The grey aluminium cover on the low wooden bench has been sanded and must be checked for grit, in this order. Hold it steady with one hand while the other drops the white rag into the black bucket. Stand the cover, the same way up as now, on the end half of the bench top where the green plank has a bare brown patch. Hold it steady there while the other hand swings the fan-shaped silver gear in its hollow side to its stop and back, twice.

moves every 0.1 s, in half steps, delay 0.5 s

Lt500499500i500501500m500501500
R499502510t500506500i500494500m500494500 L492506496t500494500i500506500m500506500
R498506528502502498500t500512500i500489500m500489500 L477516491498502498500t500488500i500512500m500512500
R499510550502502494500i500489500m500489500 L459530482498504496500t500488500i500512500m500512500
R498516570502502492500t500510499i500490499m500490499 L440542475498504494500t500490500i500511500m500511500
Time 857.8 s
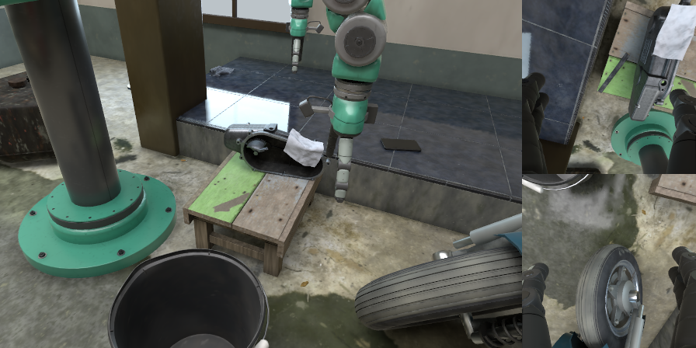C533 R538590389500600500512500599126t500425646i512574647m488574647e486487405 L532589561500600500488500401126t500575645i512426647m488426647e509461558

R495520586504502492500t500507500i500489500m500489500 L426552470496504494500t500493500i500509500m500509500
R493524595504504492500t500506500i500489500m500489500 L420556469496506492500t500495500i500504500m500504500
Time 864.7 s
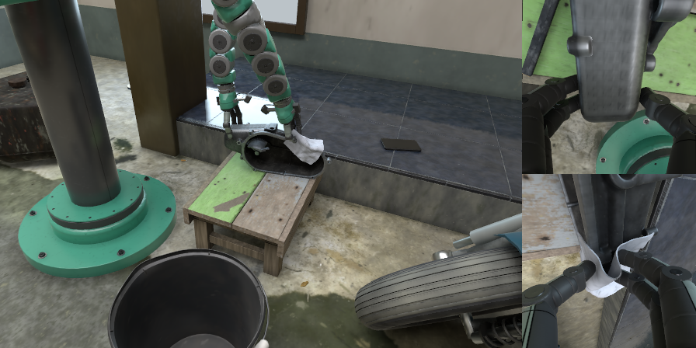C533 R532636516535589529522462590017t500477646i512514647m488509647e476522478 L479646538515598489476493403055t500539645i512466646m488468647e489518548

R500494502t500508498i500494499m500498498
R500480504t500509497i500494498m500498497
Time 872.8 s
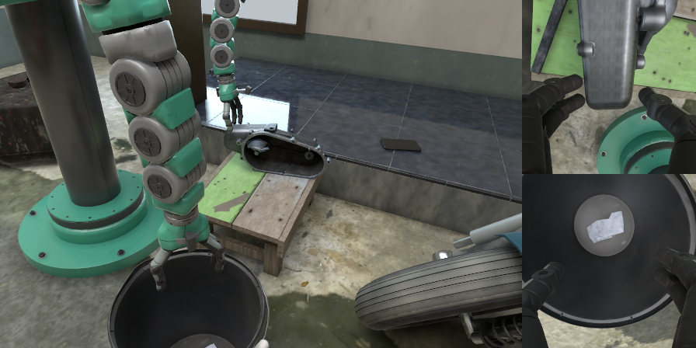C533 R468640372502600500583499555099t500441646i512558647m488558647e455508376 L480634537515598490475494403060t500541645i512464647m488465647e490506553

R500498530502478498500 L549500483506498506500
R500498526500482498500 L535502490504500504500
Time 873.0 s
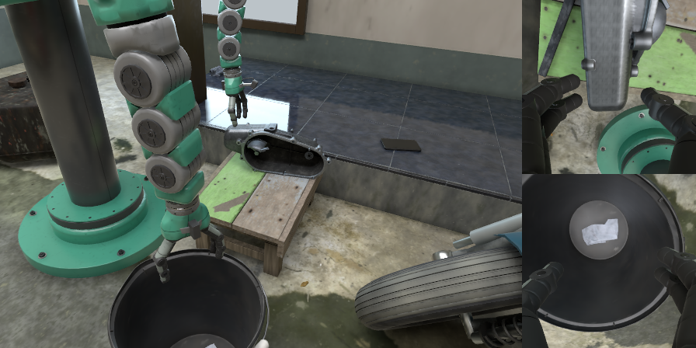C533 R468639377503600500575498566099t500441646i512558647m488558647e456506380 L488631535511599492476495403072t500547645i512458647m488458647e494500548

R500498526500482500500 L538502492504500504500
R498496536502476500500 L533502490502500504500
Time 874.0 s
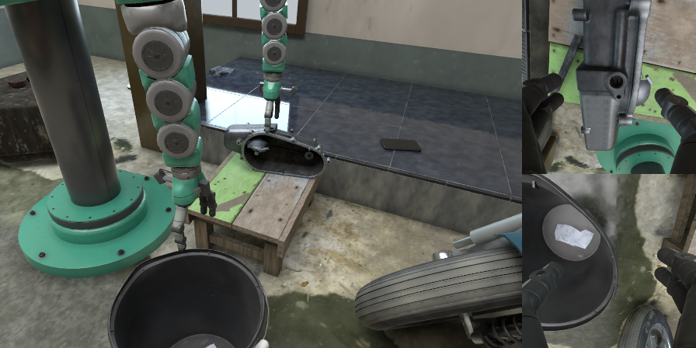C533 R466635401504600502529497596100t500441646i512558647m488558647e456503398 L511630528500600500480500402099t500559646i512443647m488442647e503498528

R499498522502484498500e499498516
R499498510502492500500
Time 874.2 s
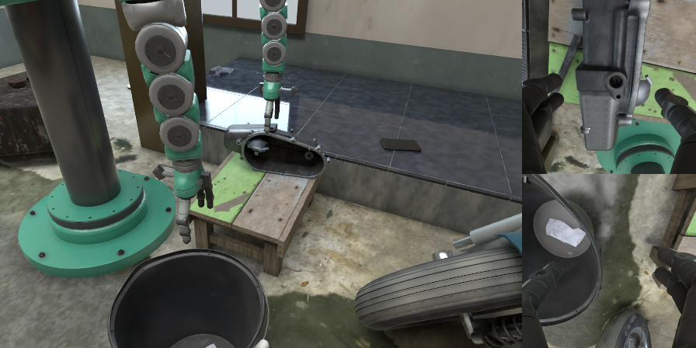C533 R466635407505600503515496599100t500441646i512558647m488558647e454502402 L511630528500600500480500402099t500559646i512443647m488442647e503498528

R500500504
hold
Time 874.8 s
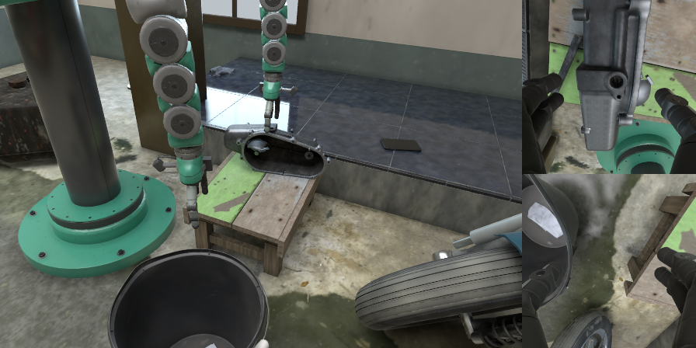C533 R465634415505600504495496600100t500441646i512558647m488558647e454502408 L511630528500600500480500402099t500559646i512443647m488442647e503498528

L500524500i500504500m500503500
L502520500t500499500i500503500m500503500
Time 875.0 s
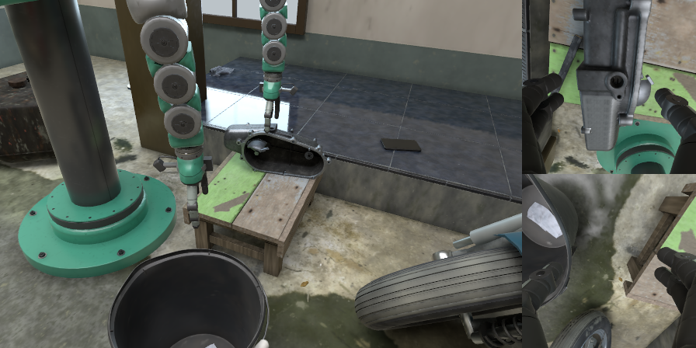C533 R465634415505600504495496600100t500441646i512558647m488558647e454502408 L511630528500600500480500402099t500559646i512443647m488442647e503498528

L502516500m500503500
Lt500503500i500500499m500499500
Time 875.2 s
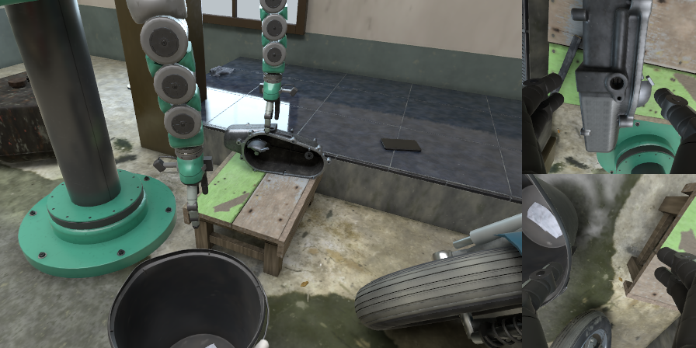C533 R465634415505600504496496600100t500441646i512558647m488558647e454502408 L511632528500600500480500402095t500555646i512444647m488443647e504500527

Lt500495500i500505500m500504500
L502500500t500499500i500501500m500501500
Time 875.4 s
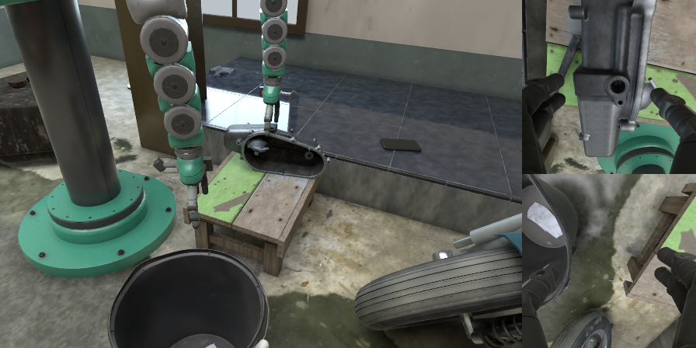C533 R465634415505600504496496600100t500441646i512558647m488558647e454502408 L511635528500600500480500402090t500553646i512446647m488445647e504503527

Lt500495500i500504500m500503500
Lt500501500m500501500
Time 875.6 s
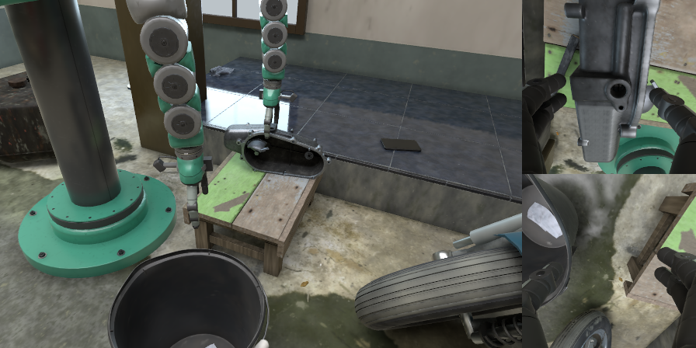C533 R465634415505600504496496600100t500441646i512558647m488558647e454502408 L511637528500600500480500402089t500553646i512448647m488446647e504505527

Lt500495500i500508500m500506500
Lt500491500i500512500m500511500
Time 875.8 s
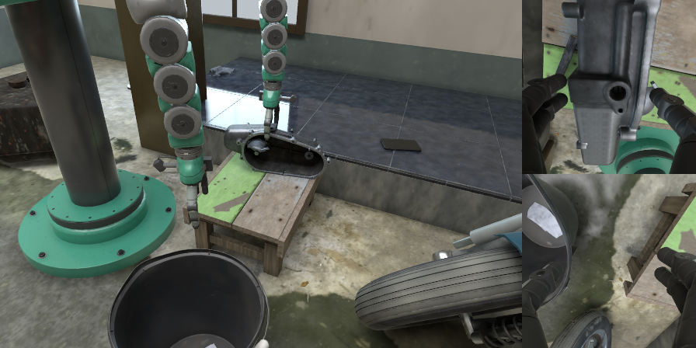C533 R465634415505600504496496600100t500441646i512558647m488558647e454502408 L511637528500600500480500402089t500553646i512449646m488446647e504505527

Lt500490500i500512501m500511500
Lt500497500i500499500m500511500
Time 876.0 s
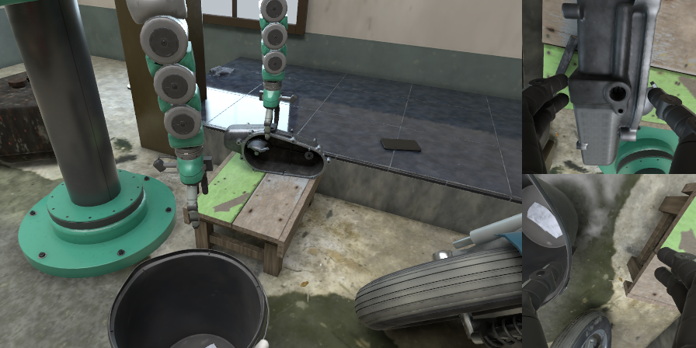C533 R465634415505600505496496600100t500441646i512558647m488558647e454502408 L511637528500600500480500402083t500550646i512451646m488449647e504505527

L500500500i500505500m500503500
Lt500486499i500513499m500510499
Lt500475496i500522497m500518497
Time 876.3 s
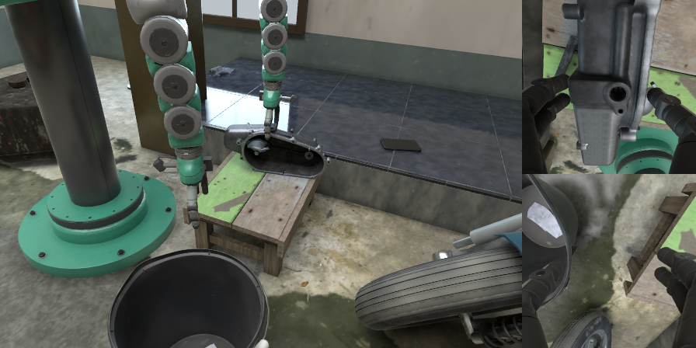C533 R465634415505600505496496600100t500441646i512558647m488558647e454502408 L511637528500600500480500402076t500547646i512455647m488453647e504505527

L500500500500498500500t500473495i500523497m500521497
Lt500471494i500526496m500523496
L500498500m500524496
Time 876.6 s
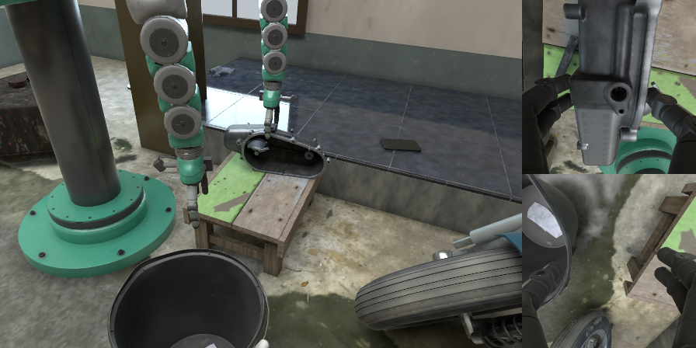C533 R465634415505600505496496600100t500441646i512558647m488558647e454502408 L511637528500600500480500402073t500546646i512456647m488456647e504505527

L500490500
L500480500
L500472500
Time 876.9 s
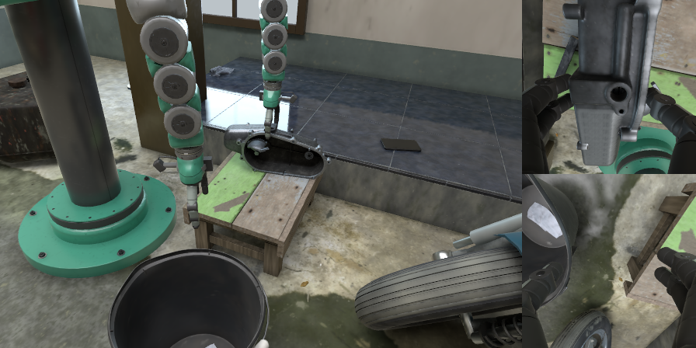C533 R465634415505600505496496600100t500441646i512558647m488558647e454502408 L511638528500600500480500402071t500545646i512456647m488456647e504505527

L500468498
L502464500
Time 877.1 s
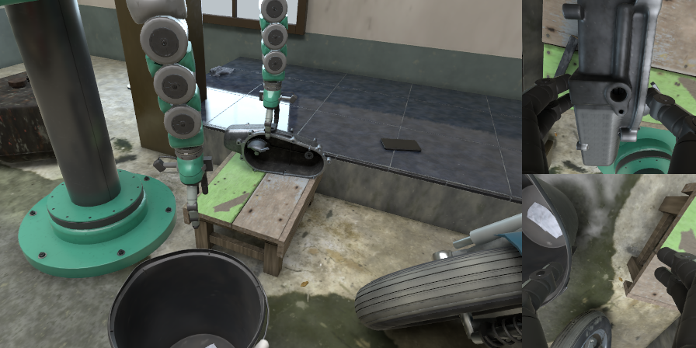C533 R465634415505600505496496600100t500441646i512558647m488558647e454502408 L511638528500600500480500402071t500544645i512457647m488456647e504505527

L500470498
L498484500
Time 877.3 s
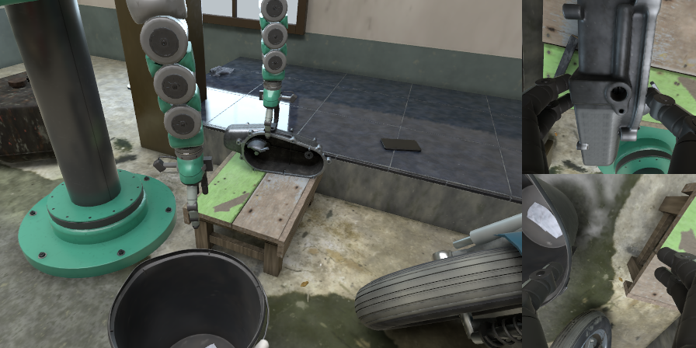C533 R465634415505600505496496600100t500441646i512558647m488558647e454502408 L511636528500600500480500402071t500545645i512457647m488457647e504504527

hold
hold
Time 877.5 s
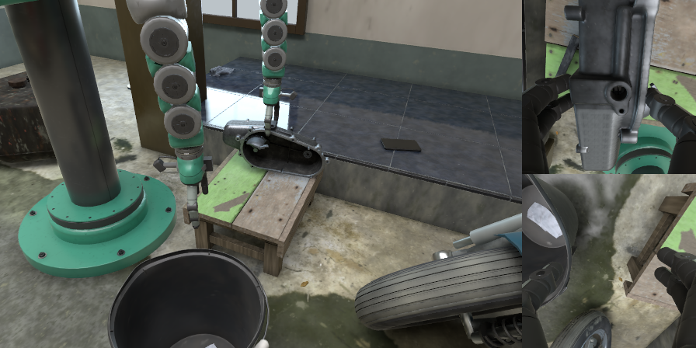C533 R465634415505600505496496600100t500441646i512558647m488558647e454502408 L511633528500600500480500402071t500545645i512457647m488457647e504501528

hold
hold
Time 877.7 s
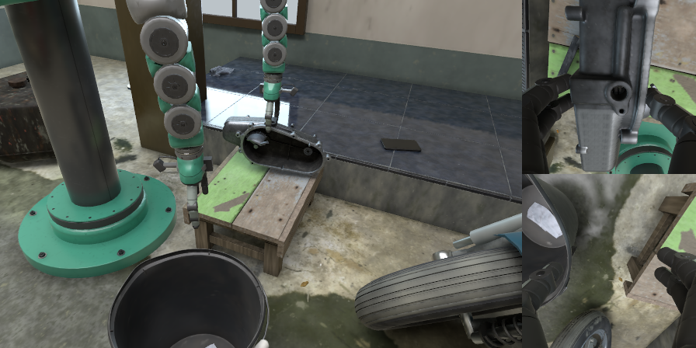C533 R465634415505600505496496600100t500441646i512558647m488558647e454502408 L512630528500600500480500402071t500545645i512457647m488457647e503498528

hold
hold
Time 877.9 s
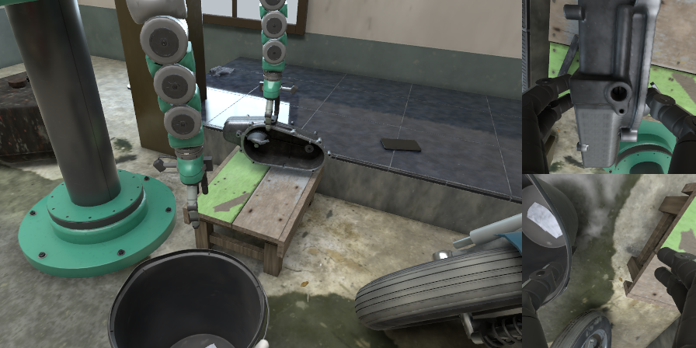C533 R465634415505600505496496600100t500441646i512558647m488558647e454502408 L511630528500600500480500402071t500545645i512457647m488457647e503497528

L502496500
hold
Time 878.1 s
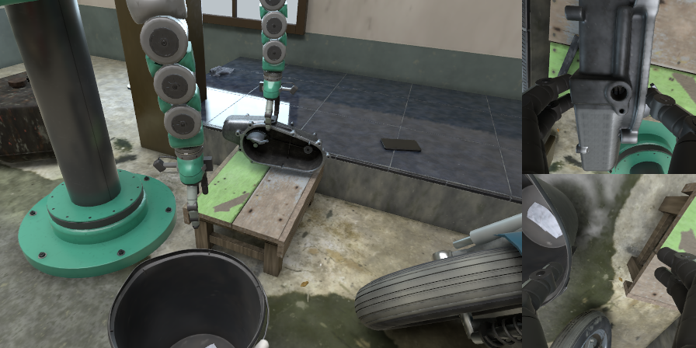C533 R465634415505600505496496600100t500441646i512558647m488558647e454502408 L511630528500600500480500402071t500545645i512457647m488457647e503497528

hold
hold
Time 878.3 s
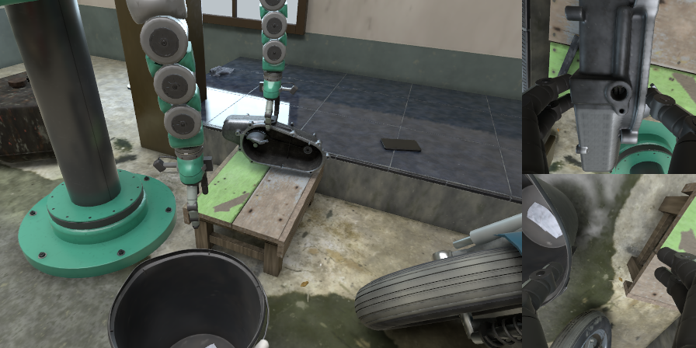C533 R465634415505600505496496600100t500441646i512558647m488558647e454502408 L511630528500600500480500402071t500545645i512457647m488457647e503497528

R498502508502494498500 L489496485500502500500
R495506518502486496500 L476496465500506500500
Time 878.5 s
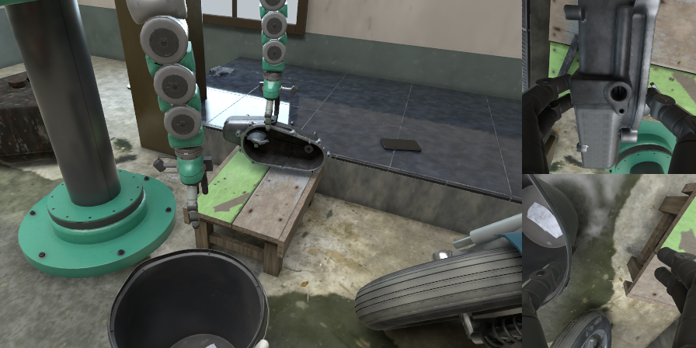C533 R465634415505600505496496600100t500441646i512558647m488558647e454502408 L511630528500600500480500402071t500545645i512457647m488457647e503497528

R494510530504480494500 L463494446500508500500
R492512539506474492500 L456494436500510500500
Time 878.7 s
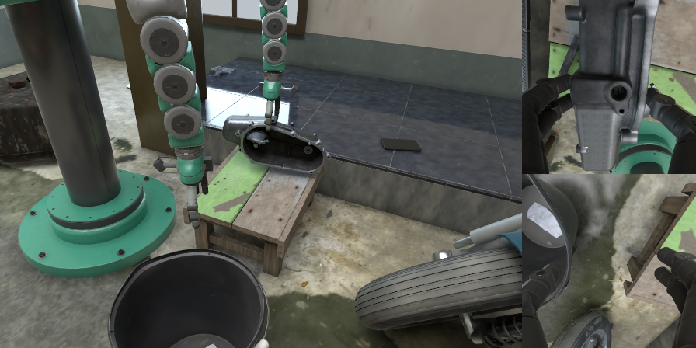C533 R465634415505600505496496600100t500441646i512558647m488558647e454502408 L511630528500600500480500402071t500545645i512457647m488457647e503498528

R491514545508470492500 L454496429500510500500
R491516549509466489500 L452496427500510500500
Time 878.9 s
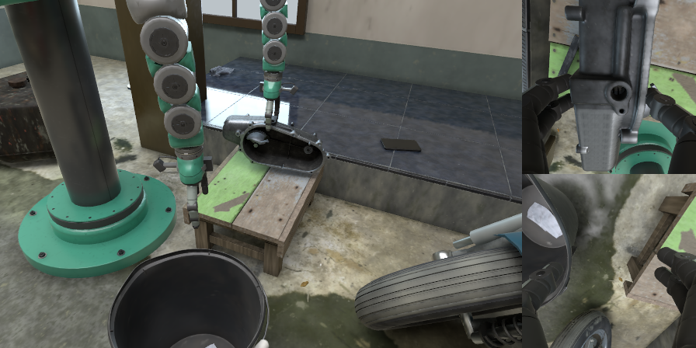C533 R465634416505600505494495600100t500441646i512558647m488558647e453502408 L511630527500600500480500402071t500545645i512457647m488457647e503498527

R493516548509466489500 L450496427500510500500
R491514547507466490500 L450496427500510500500
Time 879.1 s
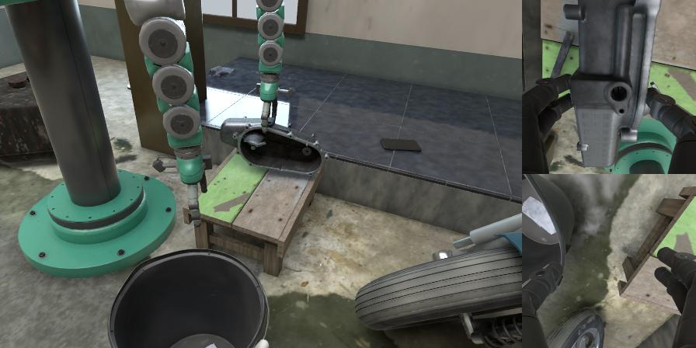C533 R465635419507600507486494599100t500441646i512558647m488558647e452503409 L506630521500600500477500403071t500545645i512457647m488457647e500497521

R491514547507466490500 L450494427500510500500
R493516548509466489500e509522512 L450494427498510500500
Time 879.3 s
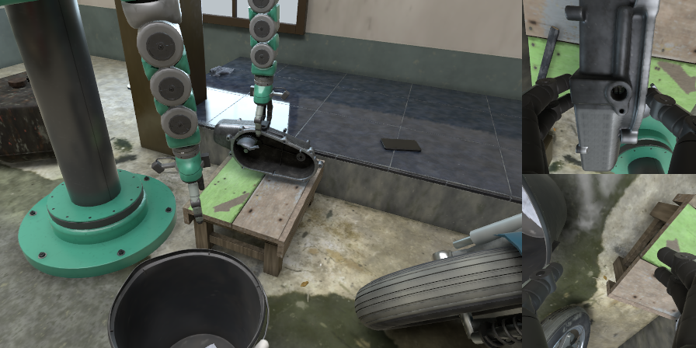C533 R464636424509599510475493596100t500441646i512558647m488558647e451505410 L501630513500600500473500404071t500545645i512457647m488457647e497497514

R493516548509466489500e517524515 L454496433498510500500
R491514549507466490500e517522519 L461498442500510500500
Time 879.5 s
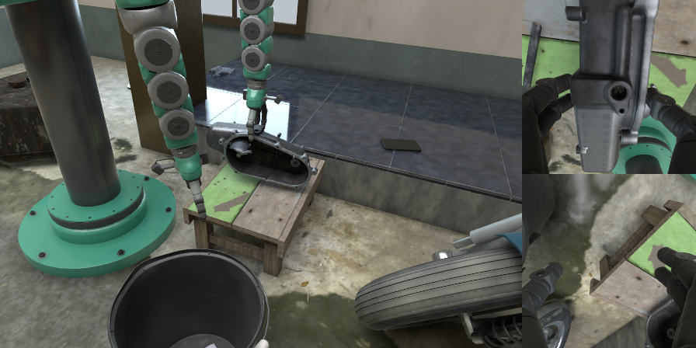C533 R463638430511598515462490592100t500441646i512558647m488558647e449507410 L496630505500600500469500405071t500545645i512457647m488457647e492497506

R493514545507470490500e515522517 L474508461
R492514541508472492500e513522511 L489516479500502500500
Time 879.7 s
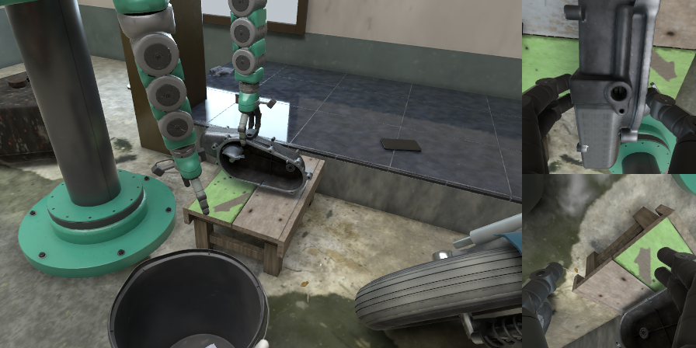C533 R462640435513597519450490586100t500441646i512558647m488558647e449510411 L490630497500600500466500406071t500545645i512457647m488457647e486497498

R492512537506474494500e506520508 L498518492
R494510530504478494500 L500516498
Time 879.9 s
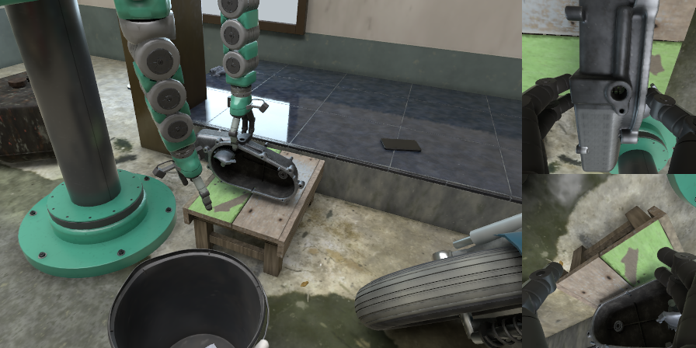C533 R461642440514596524439489578100t500441646i512558647m488558647e451512413 L485630489500600500462500407071t500545645i512457647m488457647e482497491

R496508528504480494500 L500514502
R496508526506480494500e506516504 L500512502
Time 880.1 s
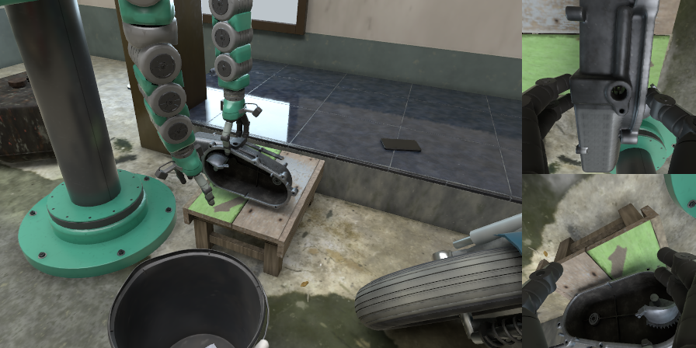C533 R460643445514595528429490570100t500441646i512558647m488558647e453515415 L482631484500600500460500408071t500545645i512457647m488457647e479498486

R494510530506478494500e510518507 L500510502
R492510535506476494500e506520508 L500508500
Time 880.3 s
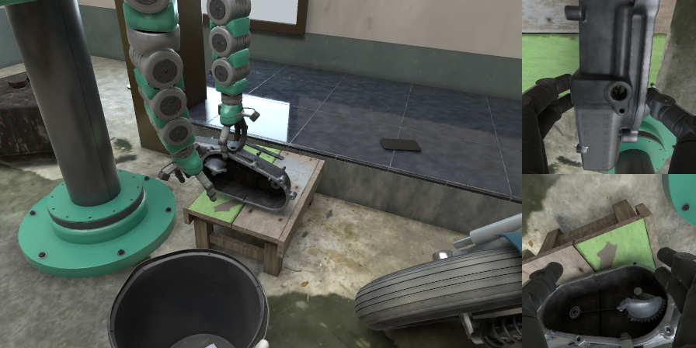C533 R459644450514594532422490562100t500441646i512558647m488558647e454517416 L481634483500600500459500409071t500545645i512457647m488457647e480501483

R496508530506480494500e504516508
R497506520504486496500e504512506
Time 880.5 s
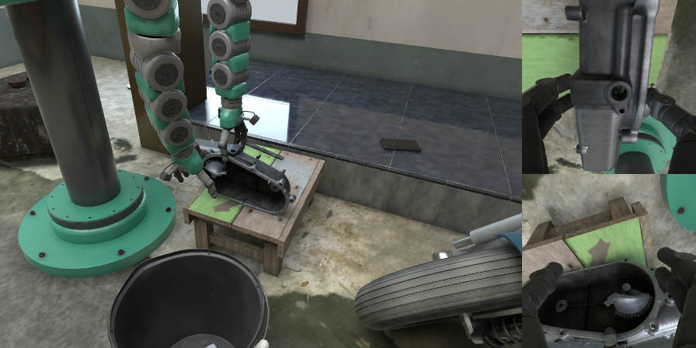C533 R459645453513593534417491556100t500441646i512558647m488558647e453519416 L481636483500600500459500409071t500545645i512457647m488457647e482503482

Re502506506
R498502502
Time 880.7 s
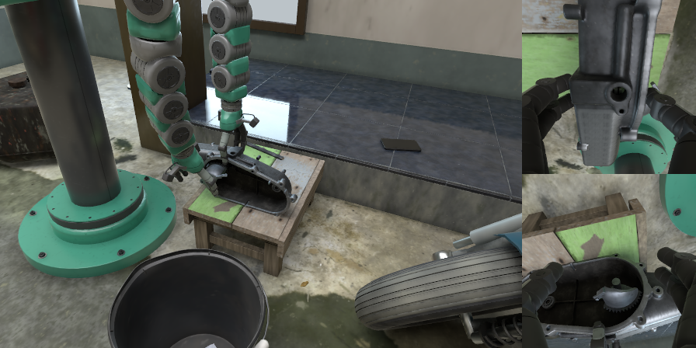C533 R458646456513592537413492548100t500441646i512558647m488558647e455521417 L481638483500600500460500409071t500545645i512457647m488457647e482505482

hold
hold
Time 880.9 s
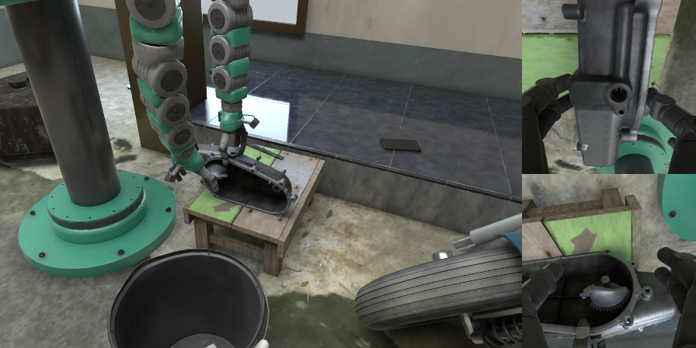C533 R457647460512591540409494541100t500441646i512558647m488558647e455523418 L481638483500600500460500409071t500545645i512457647m488457646e482505482

R507508512e509508514
R513516525e518516529
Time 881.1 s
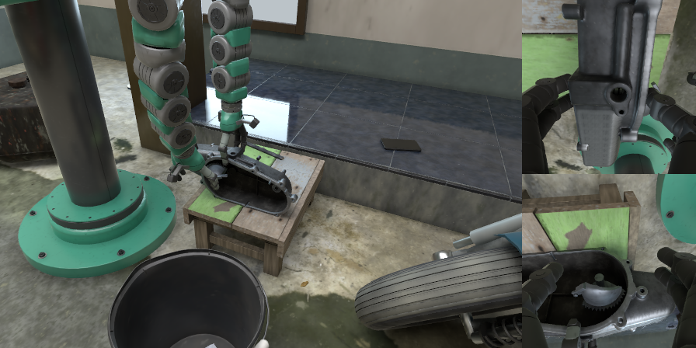C533 R457648461511591541408494538100t500441646i512558647m488558647e456523418 L481638483500600500460500409071t500545645i512457647m488457646e483505482

R516522535500498500500e520522539
R518524537e518522541 L500502500
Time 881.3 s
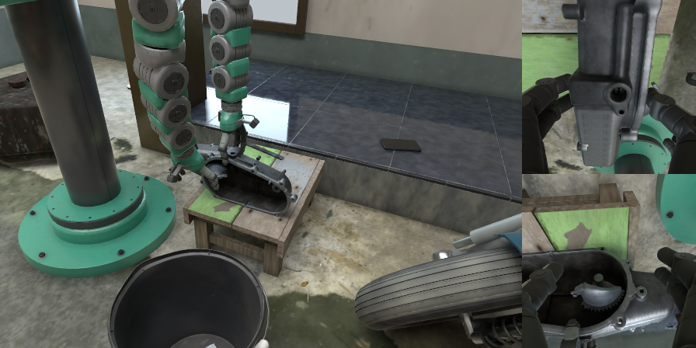C533 R457648461511590541408494538100t500441646i512558647m488558647e456523418 L481638483500600500460500409071t500545645i512457647m488457646e483505482

R520516535e519516543
R518506531e516504541
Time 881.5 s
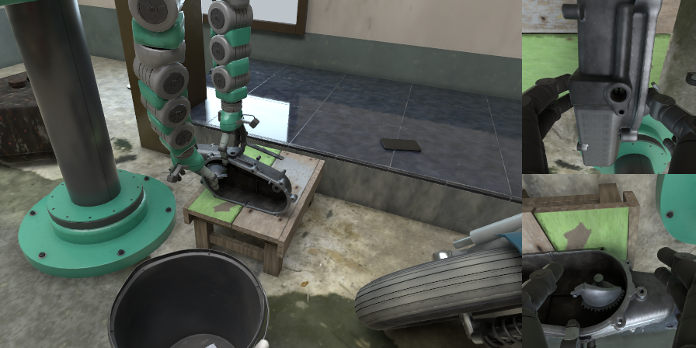C533 R457649462511590541408494538100t500441646i512558647m488558647e456524419 L481638484500600500460500409071t500545645i512457647m488457646e483505482

R513500525e512498535
R509498522
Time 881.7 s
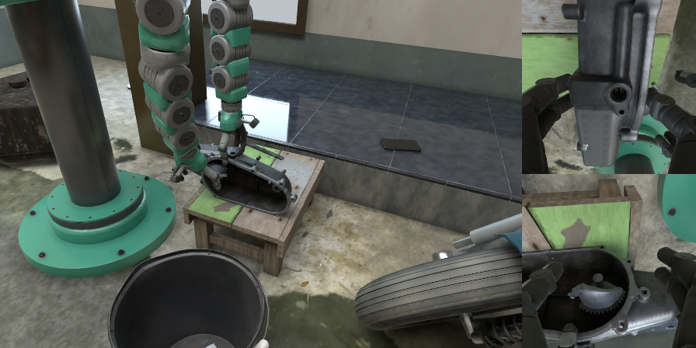C533 R459651466511590541408493538100t500441646i512558647m488558647e458527423 L481638483500600500460500409071t500545645i512457647m488457646e483505482

R503494514
R494490506
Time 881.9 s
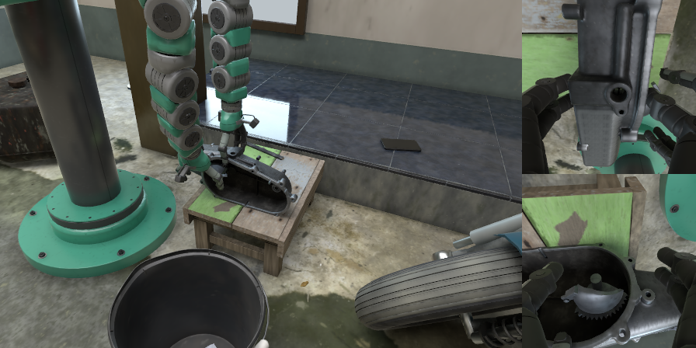C533 R461653470510590542408493537100t500441646i512558647m488558647e460529428 L481638484500600500460500409071t500545645i512457647m488457646e483505482

R488482505
R484476507500498500500 L502502498
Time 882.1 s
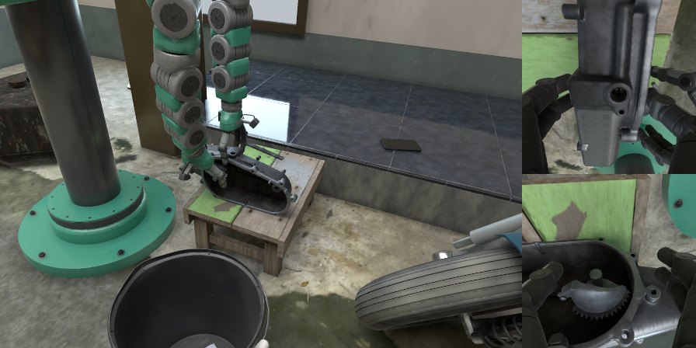C533 R462653473511590541408494537100t500441646i512558647m488558647e462528432 L481638484500600500460500409071t500545645i512457647m488457646e483505483

R477472511 L504502498500496500500
R469472514 L506502498500494500500
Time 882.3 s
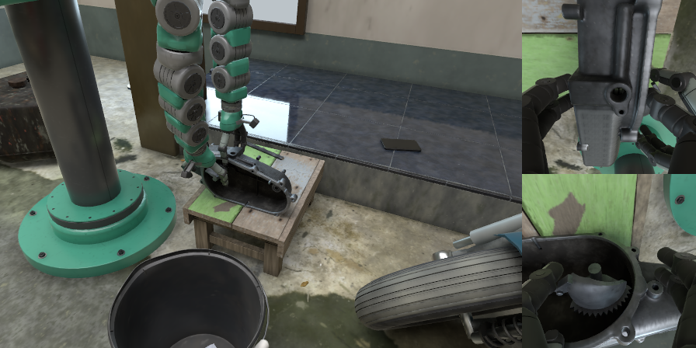C533 R463653474511590541408494538100t500441646i512558647m488558647e462528434 L481638484500600500459500409071t500545645i512457647m488457646e483505483

R467478516t500503500 L506502496500494500500
R465486516t500505500 L506502496500494500500
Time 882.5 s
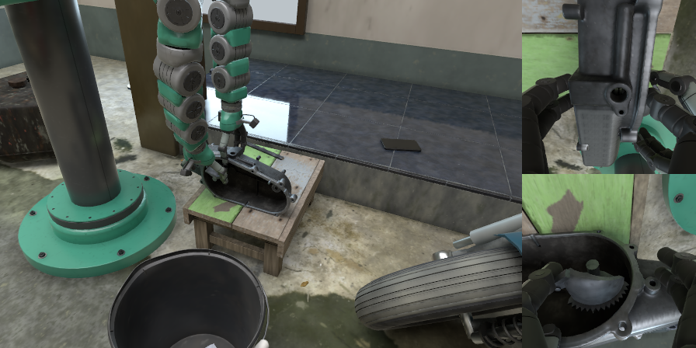C533 R462651475511590541408494538101t500440646i512558647m488558647e462526435 L481638484500600500459500409071t500545645i512457647m488457646e483505482

R465494516t500507501 L508502496500494498500
R467500516t500509501 L508502496500494498500
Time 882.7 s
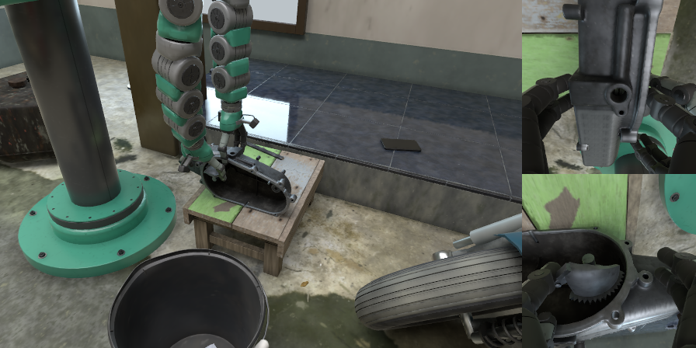C533 R459648476510591541407494537103t500438645i512558647m488558647e462523438 L481638484500600500460500408071t500545645i512457647m488457646e483505482

R475500511t500512502 L510502495
R482500507t500515502 L510502495
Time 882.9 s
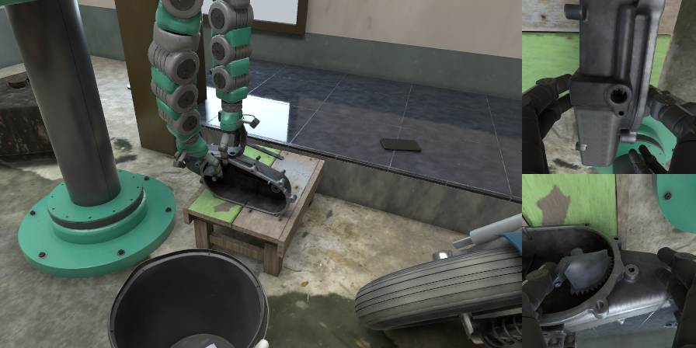C533 R456646477510591541408494537105t500436645i512558647m488558647e462521441 L481638483499600500462500408071t500545645i512457647m488457646e483505482

R488500505t500518503 L510502495500494498500
Rt500520503
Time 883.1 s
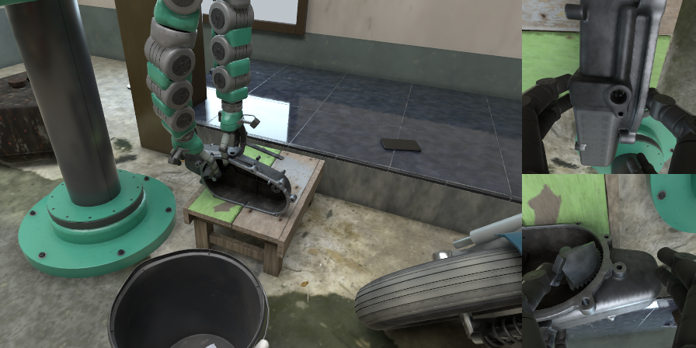C533 R452645479510591541408493538108t500433644i512558647m488558647e461521444 L481638483500600500463500407071t500545645i512458647m488456646e483505482

Rt500522503
Rt500523503
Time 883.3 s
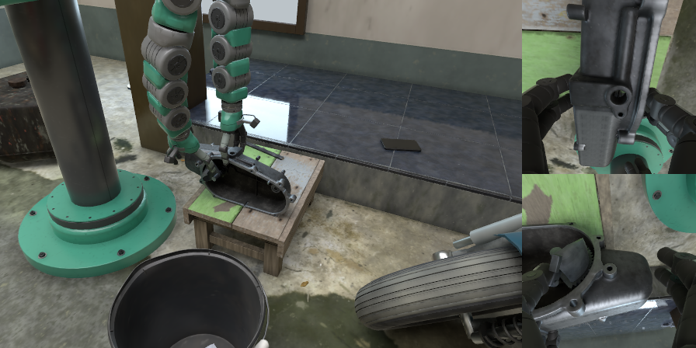C533 R450645480510590541408493538109t500431643i512558647m488558647e460522445 L481638484500600500463500407071t500545645i512458647m488456646e483505482

Rt500524502
R496498500t500525502
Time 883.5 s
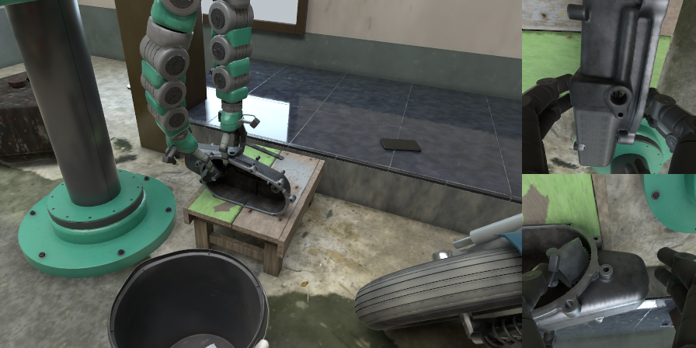C533 R449645480511590541408494538110t500431643i512558647m488558647e460522445 L481638484500600500463500407071t500545645i512458647m488456646e483505482

R502498498t500526502 L512502493500496498500
R510496495t500526501 L510502493
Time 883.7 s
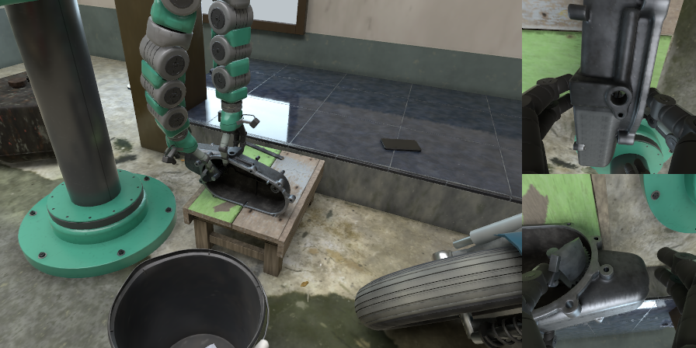C533 R450645480511590541408494537108t500433644i512558647m488558647e460522446 L481638484499600500463500407071t500545645i512458647m488456646e483505482

R518496491t500525501 L510502495500498498500
R527500488 L508502496
R531506486 L506502496500500498500
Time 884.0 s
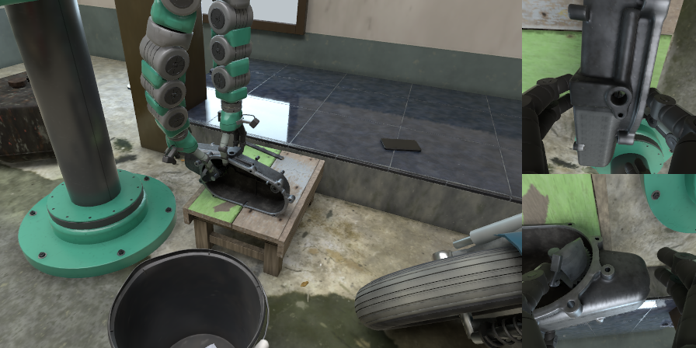C533 R450645480511590541407494537106t500435644i512558647m488558647e460522445 L481638484499600500463500407071t500545645i512458647m488456646e483505482

R529516486t500513500 L504502498500500500500
R525524487t500509500 L504502498500500500500
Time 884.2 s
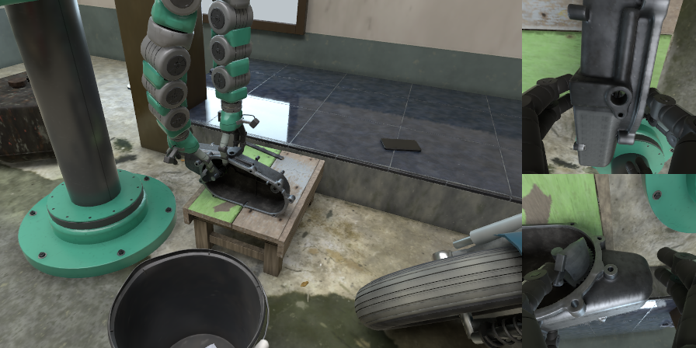C533 R451645479510590541407493537100t500441645i512558647m488558647e460521444 L481638484500600500462500408071t500545645i512458647m488456646e483505482

R523528489t500505500 L504502498500500498500i500523495m500523497
R518528491t500503500
